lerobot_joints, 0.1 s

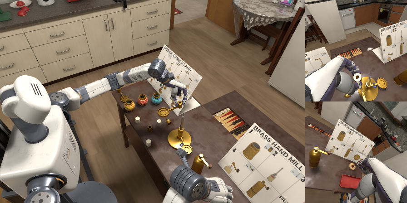R joints 78 48 -43 98 61 -99 34, 600 -291 311, 0 0 -100, 100 0 0, 96, tips 15 -12 123, 21 106 124, 4 106 125, -13 107 122, -28 104 102. L joints 72 38 -43 92 61 -88 62, 651 180 272, 0 -46 -89, -97 -22 12, 18, tips 15 -30 124, 24 -62 125, 6 -64 125, -10 -43 56, -22 -42 50. Torso joints 584. Base. Camera 360 -503 1044, 15 68 -72, 98 -21 0
{"right_j1.pos": 77.8, "right_j2.pos": 48.4, "right_j3.pos": -43.1, "right_j4.pos": 98.3, "right_j5.pos": 60.6, "right_j6.pos": -99.4, "right_j7.pos": 34.3, "right_grip.pos": 100, "right_thumb_x.pos": 15.0, "right_thumb_y.pos": -12.0, "right_thumb_z.pos": 123.1, "right_index_x.pos": 21.1, "right_index_y.pos": 105.7, "right_index_z.pos": 124.2, "right_middle_x.pos": 4.0, "right_middle_y.pos": 106.3, "right_middle_z.pos": 125.3, "right_ring_x.pos": -12.5, "right_ring_y.pos": 106.7, "right_ring_z.pos": 121.6, "right_little_x.pos": -28.1, "right_little_y.pos": 104.4, "right_little_z.pos": 102.2, "left_j1.pos": 71.8, "left_j2.pos": 38.2, "left_j3.pos": -43.0, "left_j4.pos": 91.7, "left_j5.pos": 61.2, "left_j6.pos": -87.6, "left_j7.pos": 62.2, "left_grip.pos": 19, "left_thumb_x.pos": 14.8, "left_thumb_y.pos": -29.7, "left_thumb_z.pos": 124.3, "left_index_x.pos": 23.9, "left_index_y.pos": -61.6, "left_index_z.pos": 125.3, "left_middle_x.pos": 6.3, "left_middle_y.pos": -63.9, "left_middle_z.pos": 125.2, "left_ring_x.pos": -10.1, "left_ring_y.pos": -43.0, "left_ring_z.pos": 55.6, "left_little_x.pos": -21.8, "left_little_y.pos": -42.0, "left_little_z.pos": 50.5, "t1.pos": 584.0, "forward.pos": 0.0, "left.pos": 0.0, "turn_left.pos": 0.0}

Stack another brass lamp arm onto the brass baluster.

{"right_j1.pos": 77.8, "right_j2.pos": 48.4, "right_j3.pos": -43.0, "right_j4.pos": 98.4, "right_j5.pos": 60.6, "right_j6.pos": -99.4, "right_j7.pos": 34.4, "right_grip.pos": 100, "right_thumb_x.pos": 14.9, "right_thumb_y.pos": -12.0, "right_thumb_z.pos": 123.1, "right_index_x.pos": 21.1, "right_index_y.pos": 105.6, "right_index_z.pos": 124.3, "right_middle_x.pos": 3.9, "right_middle_y.pos": 106.3, "right_middle_z.pos": 125.3, "right_ring_x.pos": -12.6, "right_ring_y.pos": 106.7, "right_ring_z.pos": 121.6, "right_little_x.pos": -28.1, "right_little_y.pos": 104.3, "right_little_z.pos": 102.2, "left_j1.pos": 73.8, "left_j2.pos": 33.4, "left_j3.pos": -43.9, "left_j4.pos": 87.1, "left_j5.pos": 63.1, "left_j6.pos": -86.7, "left_j7.pos": 56.4, "left_grip.pos": 4, "left_thumb_x.pos": 19.1, "left_thumb_y.pos": -53.8, "left_thumb_z.pos": 116.1, "left_index_x.pos": 21.9, "left_index_y.pos": -50.7, "left_index_z.pos": 121.5, "left_middle_x.pos": 5.7, "left_middle_y.pos": -52.2, "left_middle_z.pos": 120.4, "left_ring_x.pos": -10.3, "left_ring_y.pos": -43.3, "left_ring_z.pos": 55.3, "left_little_x.pos": -21.4, "left_little_y.pos": -42.0, "left_little_z.pos": 50.5, "t1.pos": 584.0, "forward.pos": 0.0, "left.pos": -0.1, "turn_left.pos": 0.0}
